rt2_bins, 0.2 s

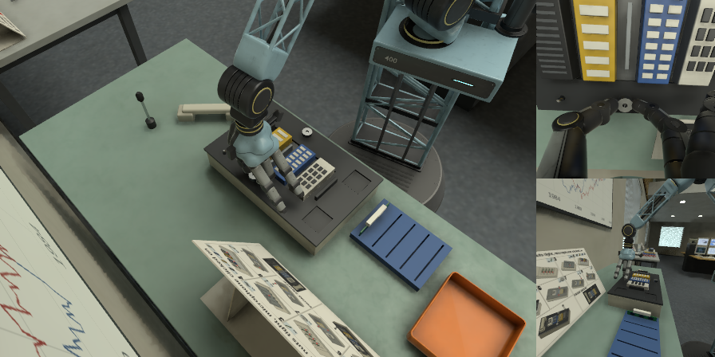R 674 -220 103, 0 0 -100, 27 96 0, 21, tips 0 -24 173, 30 125 156, 0 20 178, -30 127 155. Base. Camera 1115 100 899, -46 -30 -84, -50 87 -3

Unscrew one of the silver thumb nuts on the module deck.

0 128 128 128 129 127 203 242 128 123 135 128 128 128 128 133 132 128 128 128 128 128 128
